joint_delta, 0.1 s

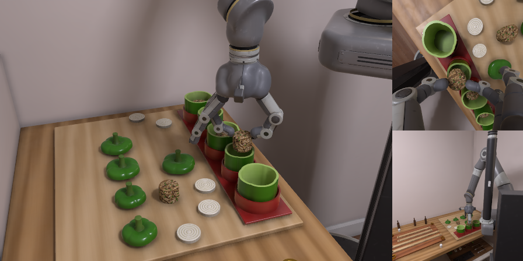R joints -43 28 10 134 -17 23 47, 281 298 125, -3 -1 -100, 98 18 -3, 34, tips 0 -31 158, 30 101 173, 0 27 160, -30 100 174. Torso joints 913. Base. Camera 62 1021 569, 36 -79 -50, -91 -41 -1

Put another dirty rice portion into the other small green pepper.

R488529486496499470515485t500503499i500500500m500494498 B500500500
